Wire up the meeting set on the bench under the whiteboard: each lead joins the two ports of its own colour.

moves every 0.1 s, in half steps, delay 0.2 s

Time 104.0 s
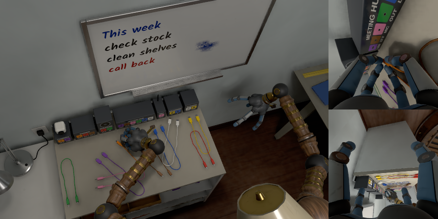C561 R634915472450587493449465422195t500390679i609500679m500609679r391500679e704867378 L463926437436561546577556532012t500519678i515500676m500488676r481498678e454873316

R500498497
L500498497
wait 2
L506474492500506500500t500496498i498500499m500502499r506504497
L514450488500514500500t500493496i493500496m500506496r511505494e476482488
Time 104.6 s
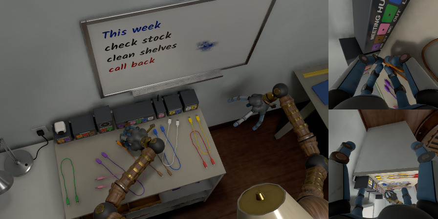C561 R634915472450587493449465422195t500390679i609500679m500609679r391500679e704867378 L464924437436562546577556532012t500519678i515500676m500488676r481498678e453873316

L521436480500518500500t500491496i491500495m500509495r514505493e468472483
L527428475500522500500t500489494i489500493m500511493r517505490e466470479
L536422469500526500500t500488493i488499493m501512493r519505489e463468472
L544420465502530501500t500486492i487498491m502513491r521507487e462466471
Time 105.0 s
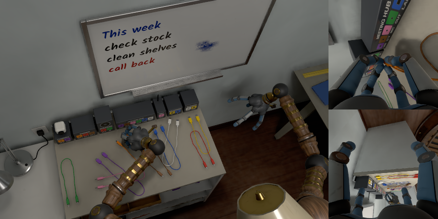C561 R634915472450586493449465422195t500390679i609500679m500609679r391500679e704867378 L469911434443561554580556521005t500517677i510502673m498492673r482497677e447867311

L551418462502532501500t500485491i485497490m502515490r524507485e463462472
L552420461503534502500t500483489i483497488m502517487r527508482e464462468
L550420459505536503500m503517488e465462463
L549424461508536503500t500483490e467462460
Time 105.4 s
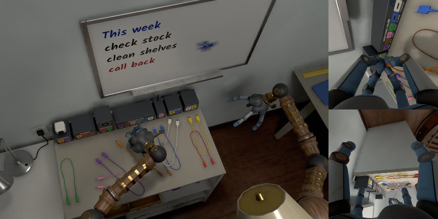C561 R634915472450586493449464422195t500390679i609500679m500609679r391500679e704867378 L480893426457560568582557502003t500517677i508503672m497494672r483496677e438859304

L546426466512534504500e469466457
L540428467514534505500e470464452
L534432472514534505500e469464447
L529434476515534503500e472468442
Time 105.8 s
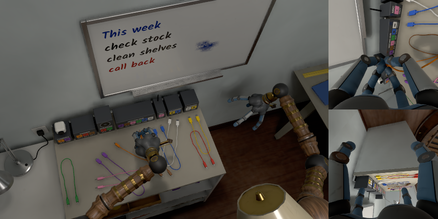C561 R634915472450586493449464422195t500390679i609500679m500609679r391500679e704867378 L491876419475552581578560485003t500516677i508503672m497494672r483496677e431851294

L521434480518534503500e473466434
L513434485519534501500r526509482e475462431
L507434490518534498500e477460428
L499434494518534498500e482458431
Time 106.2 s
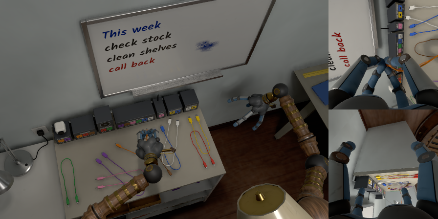C561 R634915472450586493449465422195t500390679i609500679m500609679r391500679e704867378 L497862415496541591572565474003t500516677i508503672m497494672r483496677e425843280

L497434498521532498500e483454437
L496434499519532497500e485448445
L494432498519534497500e487440452
L494428498521534495500e489430463
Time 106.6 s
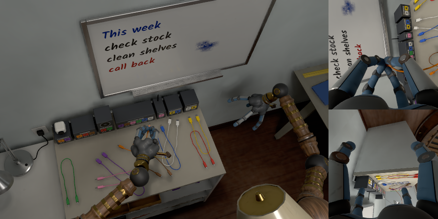C561 R634915472450587493449465422195t500390679i609500679m500609679r391500679e704867378 L498849415516530594566568467003t500516677i508503672m497494672r483497677e421833266

L494428498519534494500e490416476
L493424500517534493500t500483489r527510482
L494418501516532491500
L494414501514532490500
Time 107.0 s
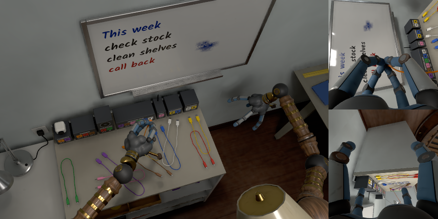C561 R634915472450587493449465422195t500390679i609500679m500609679r391500679e704867378 L498833415540516590560570461003t500516677i508503672m497494672r483497677e419814260

L497418500512530494500
L498426499508524496500
L500438500505518496500
L498450499504514498500
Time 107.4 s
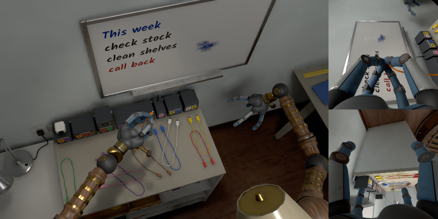C561 R634915472450587493449465422195t500390679i609500679m500609679r391500679e704867378 L498813415562506578553571453003t500516677i508504672m497494672r483497677e420790262

L498472499
L500492497501502498500t500488493i491496494m503509494r520511488
L500498497t500489494i492496495m503508495r518512489
Lt500488492
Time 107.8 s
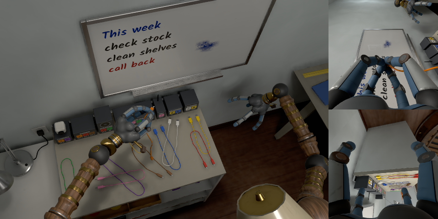C561 R634915472450587493449465422195t500390679i609500679m500609679r391500679e704867378 L498806415567504574550571451003t500516677i508504672m497494672r483497677e422783264

Lt500487492
hold
hold
hold
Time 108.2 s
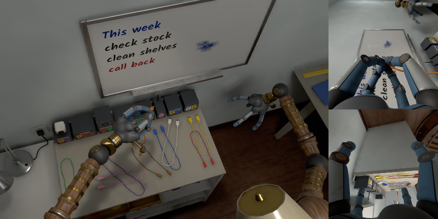C561 R634915472450587493449465422195t500390679i609500679m500609679r391500679e704867378 L498806415567503574551571451003t500517677i508503672m497494672r482497677e422784264

hold
hold
hold
hold
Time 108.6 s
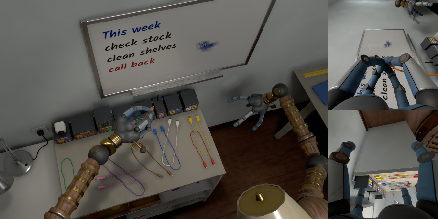C561 R634915472450587493449465422195t500390679i609500679m500609679r391500679e704867378 L498806415567503574551571451003t500517677i508503672m497494672r482497677e422784264

hold
hold
hold
Lr519512488
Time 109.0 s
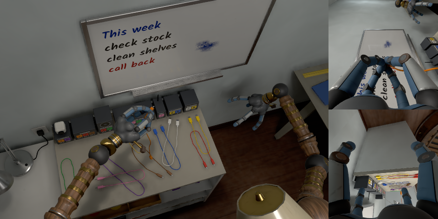C561 R634915472450587493449465422195t500390679i609500679m500609679r391500679e704867378 L498806415567503574551571451003t500517677i508503672m497494672r482497677e422784264

hold
hold
hold
hold
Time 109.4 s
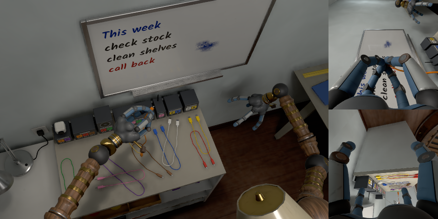C561 R634915472450587493449465422195t500390679i609500679m500609679r391500679e704867378 L498806415567503574551571451003t500517677i508503672m497494672r482497677e422784264

hold
hold
hold
hold
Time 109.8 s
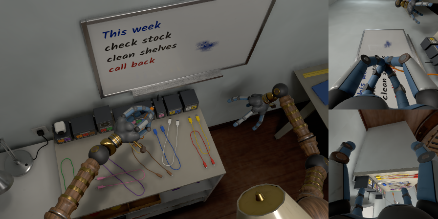C561 R634915472450587493449465422195t500390679i609500679m500609679r391500679e704867378 L498806415567503574551571451003t500517677i508503672m497494672r482497677e422784264

hold
hold
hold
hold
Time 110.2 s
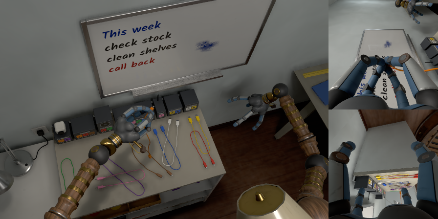C561 R634915472450587493449465422195t500390679i609500679m500609679r391500679e704867378 L498806415567503574551571451003t500517677i508503672m497494672r482497677e422784264

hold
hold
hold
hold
